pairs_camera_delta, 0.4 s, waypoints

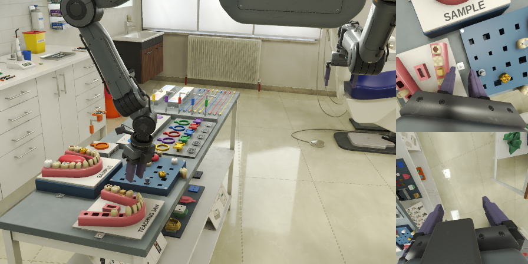R 566 -193 1583, -3 93 37, 97 11 -22, 94. L -208 142 1304, -23 84 49, 67 -22 70, 31. Base. Camera 690, 3 -93 -37

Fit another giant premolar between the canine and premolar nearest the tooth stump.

R: position x=+0 y=+0 z=+0 | L: position x=+21 y=-41 z=+100 rotation rx=+0.6 ry=+24.5 rz=+7.3
